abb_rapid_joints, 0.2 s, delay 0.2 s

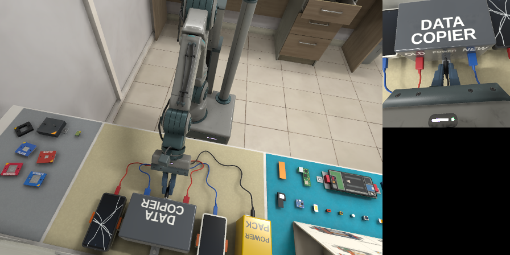R joints 9 1 11 120 1 21 -2, 559 18 54, 61 3 -79, 5 -100 0, 11. Torso joints 293. Base. Camera 753 96 700, -56 -7 -82, -22 97 6
MoveAbsJ [8.9,1.0,10.7,120.2,1.5,21.4,-2.0], vmax, fine, tool0;
g_MoveTo 10.6;
Set_torso [292.6];
Set_base [0.0,0.0,0.0];

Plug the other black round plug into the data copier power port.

MoveAbsJ [8.5,2.7,10.7,118.4,-0.2,21.1,-0.3], vmax, fine, tool0;
g_MoveTo 0.0;
Set_base [-0.2,0.0,0.0];
